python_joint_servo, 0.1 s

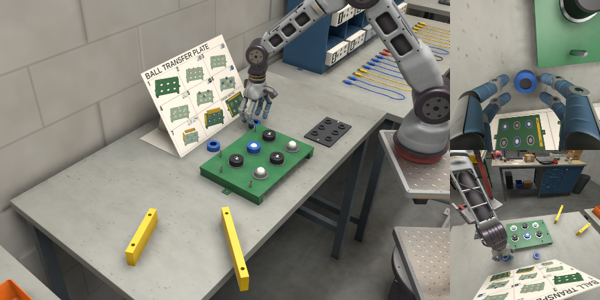R joints 13 35 100 0 45 -61, 853 -129 39, 0 0 -100, 67 74 0, 52, tips 18 -34 146, 18 34 147, -18 34 146, -18 -34 146. Torso joints 362. Base. Camera 925 1269 892, 2 -81 -58, -100 -3 1
arm.servo_j([0.229, 0.608, 1.745, 0.004, 0.792, -1.071])
arm.gripper.move(0.052)
arm.move_thumb(0.018, -0.034, 0.146)
arm.move_index(0.018, 0.034, 0.147)
arm.move_middle(-0.018, 0.034, 0.146)
arm.move_ring(-0.018, -0.034, 0.146)
torso.move(0.362)
base.move(0.000, 0.000, 0.000)

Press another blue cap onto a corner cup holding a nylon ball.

arm.servo_j([0.226, 0.627, 1.753, 0.004, 0.766, -1.068])
arm.gripper.move(0.042)
arm.move_thumb(0.018, -0.029, 0.146)
arm.move_index(0.018, 0.029, 0.147)
arm.move_middle(-0.018, 0.029, 0.146)
arm.move_ring(-0.018, -0.029, 0.146)
